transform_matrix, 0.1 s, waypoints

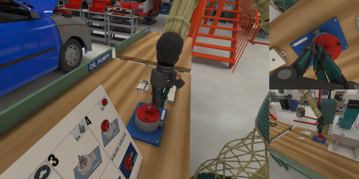R 576 -60 114, 0 0 -100, 84 54 0, 8. Base. Camera 633 423 477, 8 -83 -55, -99 -14 8
matrix: -0.540 0.841 -0.004 0.576 0.841 0.540 0.003 -0.060 0.004 -0.001 -1.000 0.114; gripper: 0.008
base: 0.000 0.000 0.000

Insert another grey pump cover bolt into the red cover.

matrix: -0.540 0.842 -0.004 0.576 0.842 0.540 0.002 -0.060 0.004 -0.002 -1.000 0.105; gripper: 0.000
